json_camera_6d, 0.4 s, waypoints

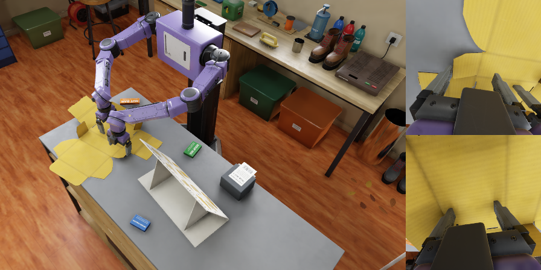R -499 -51 1648, -6 66 75, -51 62 -59, 92. L -406 60 1518, -15 61 78, -85 -48 22, 94. Base. Camera 2065, 6 -66 -75
{"right": {"position": [-0.499, -0.051, 1.648], "rotation": [0.857, 0.418, -0.301, -0.512, 0.624, -0.590], "gripper": 0.092}, "left": {"position": [-0.406, 0.060, 1.518], "rotation": [-0.504, 0.628, -0.592, -0.851, -0.480, 0.216], "gripper": 0.094}, "base": [0.000, 0.000, 0.000]}

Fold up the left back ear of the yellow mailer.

{"right": {"position": [-0.500, -0.041, 1.659], "rotation": [0.857, 0.415, -0.304, -0.512, 0.621, -0.593], "gripper": 0.092}, "left": {"position": [-0.402, 0.082, 1.534], "rotation": [-0.507, 0.629, -0.589, -0.846, -0.493, 0.203], "gripper": 0.094}, "base": [0.000, 0.000, 0.000]}
